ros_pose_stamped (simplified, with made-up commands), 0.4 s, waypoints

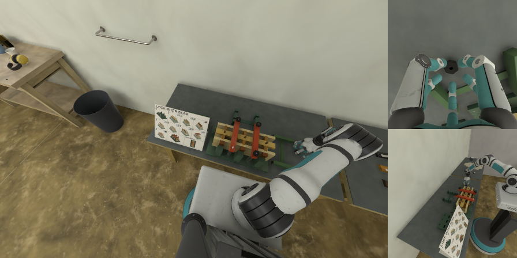R 557 -438 48, 0 0 -100, -10 100 0, 48, tips 0 -32 146, 30 -10 147, 19 26 147, -19 26 147, -31 -10 146. Base. Camera 7 203 950, 48 15 -86, 29 -96 0
pose: {position: {x: 0.5572, y: -0.4376, z: 0.0483}, orientation: {x: 0.049, y: -0.999, z: 0.000, w: 0.001}}
gripper: {position: 0.0479}
thumb: {thumb_x: 0.0000, thumb_y: -0.0319, thumb_z: 0.1463}
index: {index_x: 0.0303, index_y: -0.0098, index_z: 0.1467}
middle: {middle_x: 0.0186, middle_y: 0.0260, middle_z: 0.1466}
ring: {ring_x: -0.0186, ring_y: 0.0259, ring_z: 0.1466}
little: {little_x: -0.0306, little_y: -0.0101, little_z: 0.1463}
base: {forward: 0.0000, left: 0.0000, turn_left: 0.000}

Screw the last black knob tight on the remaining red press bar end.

pose: {position: {x: 0.5589, y: -0.4393, z: 0.0187}, orientation: {x: 0.049, y: -0.999, z: 0.000, w: 0.002}}
gripper: {position: 0.0471}
thumb: {thumb_x: 0.0000, thumb_y: -0.0317, thumb_z: 0.1463}
index: {index_x: 0.0298, index_y: -0.0097, index_z: 0.1466}
middle: {middle_x: 0.0184, middle_y: 0.0258, middle_z: 0.1465}
ring: {ring_x: -0.0182, ring_y: 0.0253, ring_z: 0.1460}
little: {little_x: -0.0301, little_y: -0.0103, little_z: 0.1463}
base: {forward: 0.0001, left: 0.0001, turn_left: 0.000}
